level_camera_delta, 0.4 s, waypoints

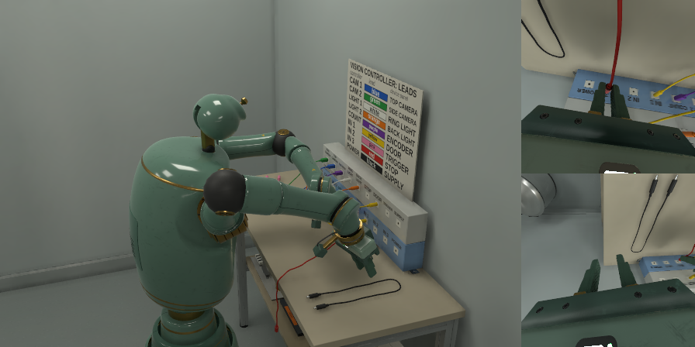R 242 749 1099, 37 90 22, -51 0 86, 31. L 285 855 1457, 58 80 12, -21 0 98, 11. Base. Camera 1766, -1 40 91, 100 3 0

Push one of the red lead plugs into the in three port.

R500500500 L553550530504490484489 B500500500
